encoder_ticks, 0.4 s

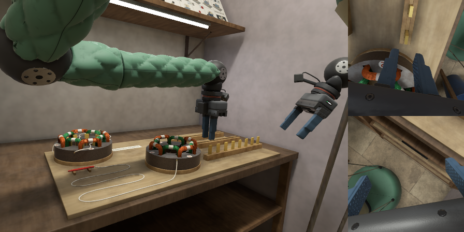R joints -23 22 -3 141 41 -86 -35, 413 -193 994, 27 47 -84, 86 -51 0, 110. L joints 48 29 -79 110 53 -92 -6, 589 -11 942, -1 0 -100, -99 -12 1, 23. Torso joints 930. Base. Camera -12 406 1115, 89 -42 -15, -42 -91 6
1781,2304,2012,3652,2513,1065,1652,110,2596,2374,1150,3299,2646,998,1980,23,930,0,0,2048

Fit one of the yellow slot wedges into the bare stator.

1781,2304,2012,3653,2513,1065,1652,110,2588,2353,1155,3280,2633,997,2024,23,930,0,0,2048
